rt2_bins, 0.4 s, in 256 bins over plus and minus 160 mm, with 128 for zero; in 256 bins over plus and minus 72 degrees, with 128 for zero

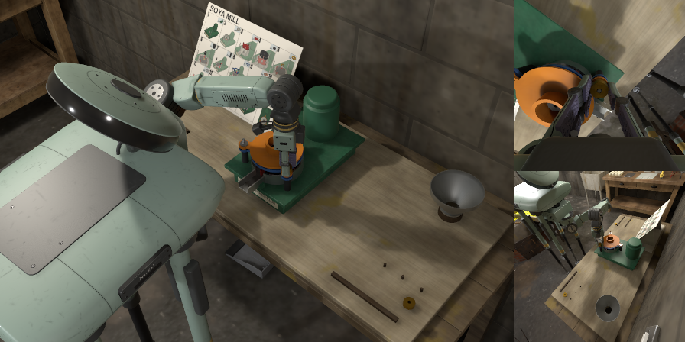R 557 -70 180, 0 -1 -100, -89 -46 0, 27. Base. Camera -312 -705 1285, 53 45 -72, 61 -79 -5

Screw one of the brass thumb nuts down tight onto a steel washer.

0 128 128 128 128 128 205 166 128 128 128
